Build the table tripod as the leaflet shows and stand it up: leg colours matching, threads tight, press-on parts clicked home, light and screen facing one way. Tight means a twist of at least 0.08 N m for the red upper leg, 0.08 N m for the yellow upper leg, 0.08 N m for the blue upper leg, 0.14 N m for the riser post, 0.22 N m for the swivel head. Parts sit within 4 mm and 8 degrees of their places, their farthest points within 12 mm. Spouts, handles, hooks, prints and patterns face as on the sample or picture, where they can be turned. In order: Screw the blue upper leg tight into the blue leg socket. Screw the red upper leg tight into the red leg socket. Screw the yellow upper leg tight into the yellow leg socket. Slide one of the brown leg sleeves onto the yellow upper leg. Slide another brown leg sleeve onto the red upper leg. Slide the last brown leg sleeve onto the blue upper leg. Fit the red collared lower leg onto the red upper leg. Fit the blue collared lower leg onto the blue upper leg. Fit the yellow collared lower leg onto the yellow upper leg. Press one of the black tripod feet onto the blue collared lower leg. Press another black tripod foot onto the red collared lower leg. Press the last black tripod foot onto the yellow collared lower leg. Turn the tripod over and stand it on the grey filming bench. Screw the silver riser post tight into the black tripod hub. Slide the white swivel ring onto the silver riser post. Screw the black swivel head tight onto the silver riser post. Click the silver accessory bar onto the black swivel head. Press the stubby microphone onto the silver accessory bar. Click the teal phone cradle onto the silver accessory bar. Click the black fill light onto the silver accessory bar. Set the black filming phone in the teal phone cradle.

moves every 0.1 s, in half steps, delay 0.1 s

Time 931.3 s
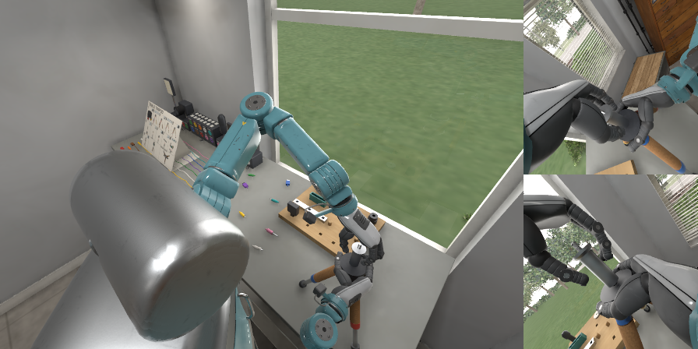C541 R553658341508508599600503491035t515521623i524574624m506568624e513660225 L552643334500600501419499558034t515477624i524429625m507429625e494580407

L503498500499400499500
L503500497499394499500
L503500497500390500500t500495500i500504500m500504500e578454408
L503500500500388500500i500505500
L501500501500398500500t500495500i500505500m500505500e556474412
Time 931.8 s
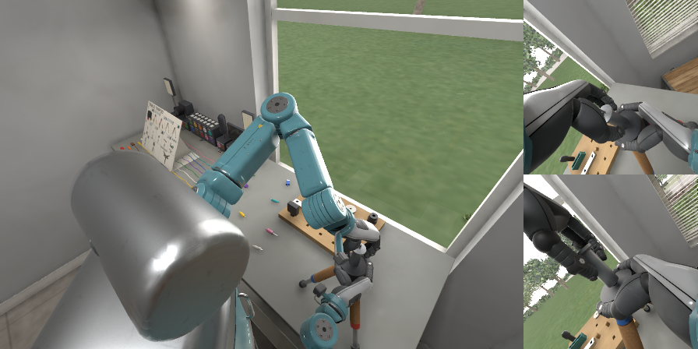C541 R553658341508508599600503491035t515521623i524574624m506568624e513660225 L552642333500600500407500463032t515477624i524430625m507430625e511575392

L500502500500418500500t500496500i500505500m500505500
L500500500500444500500t500498500i500501500m500501500
L500500500500474500500t501485496i499507498m499507498
Lt503473490i498513496m499512495
Lt503475491
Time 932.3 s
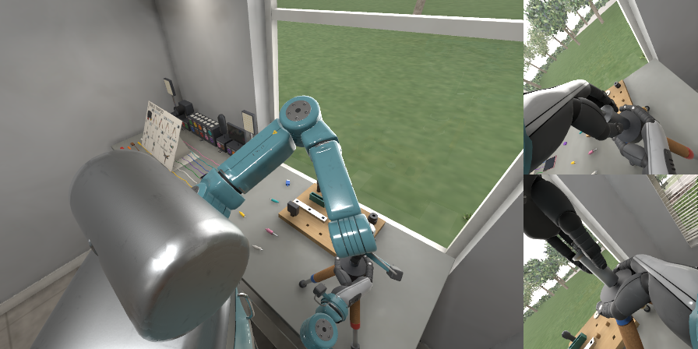C541 R553658341508508599600503491035t515521623i524574624m506568624e513660225 L552642333501600500447501415021t515471624i524435625m507435625e520572378

Lt502478492
L500500500500508500500t502480493i499510497m500509496
L500500500500528500500t501483494i499508497m500508497
L501500501499556501500t501485495i499507498m500507497e473502543
L500500503499584501500t501487496i499506498m500506498
